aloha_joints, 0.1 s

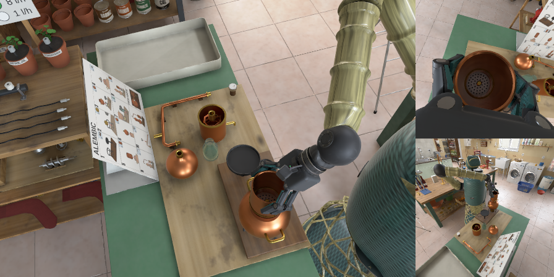R joints 133 3 96 123 92 61 80, 354 332 1086, 38 49 -78, 79 -62 0, 88. Torso joints 470. Camera 197 649 1903, 39 -36 -85, -75 -66 -6
[2.327, 0.054, 1.675, 2.148, 1.598, 1.069, 1.399, 0.79, 0.470]

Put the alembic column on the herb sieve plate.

[2.325, 0.050, 1.667, 2.157, 1.585, 1.064, 1.413, 0.70, 0.470]
